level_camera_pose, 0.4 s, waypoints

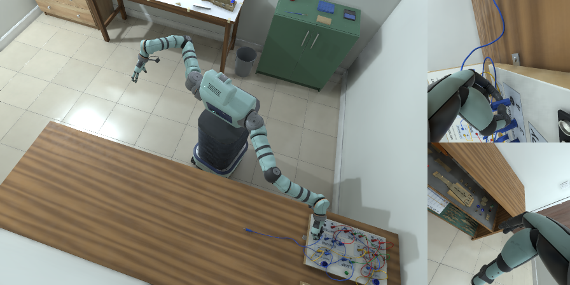R -383 1197 1080, -11 99 9, -58 1 -81, 81, tips 13 -10 103, 18 89 104, 3 90 105. L 671 1338 140, 55 67 -50, 66 1 75, 2, tips 14 -27 90, 15 -45 93, 5 -38 53. Base. Camera 1384, 6 89 46, 100 -7 0
R404799520489599509442501419081t500500500i500500500m500500500 L668835285555567450566501575002t500500500i500500500m500500500 B500500500

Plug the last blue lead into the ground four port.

R404799520489599510442501419081 L669838286556567450566501575000t504479486i506523480m500500499
